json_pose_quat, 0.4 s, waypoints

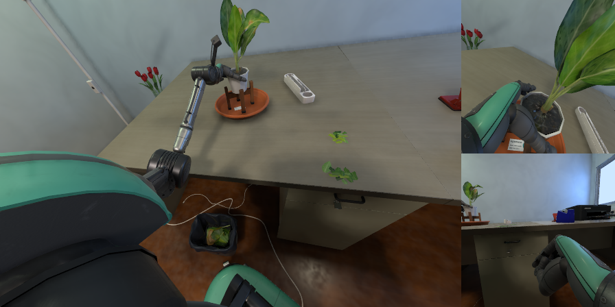R 350 -235 678, 42 71 -57, 86 -10 51, 0, tips 21 44 81, 18 47 124, 7 44 75, -10 40 66, -22 39 60. L 742 500 907, 78 -36 -52, -43 -90 -2, 96, tips 15 23 117, 21 -116 120, 4 -117 119, -13 -118 116, -29 -115 95. Base. Head 38 36. Camera 179 54 1180, 46 50 -73, 60 -79 -16
{"right": {"position": [0.350, -0.235, 0.678], "rotation": [0.087, -0.585, -0.664, -0.457], "gripper": 0.000, "thumb": [0.021, 0.044, 0.081], "index": [0.018, 0.047, 0.124], "middle": [0.007, 0.044, 0.075], "ring": [-0.010, 0.040, 0.066], "little": [-0.022, 0.039, 0.060]}, "left": {"position": [0.742, 0.500, 0.907], "rotation": [0.100, 0.849, -0.198, 0.480], "gripper": 0.096, "thumb": [0.015, 0.023, 0.117], "index": [0.021, -0.116, 0.120], "middle": [0.004, -0.117, 0.119], "ring": [-0.013, -0.118, 0.116], "little": [-0.029, -0.115, 0.095]}, "base": [0.000, 0.000, 0.000], "head": [0.664, 0.628]}

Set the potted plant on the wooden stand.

{"right": {"thumb": [0.022, 0.044, 0.081], "ring": [-0.010, 0.040, 0.067]}, "left": {"position": [0.675, 0.531, 0.920], "rotation": [0.105, 0.849, -0.195, 0.481], "thumb": [0.015, 0.024, 0.116], "index": [0.022, -0.120, 0.117], "little": [-0.028, -0.114, 0.095]}, "head": [0.662, 0.628]}
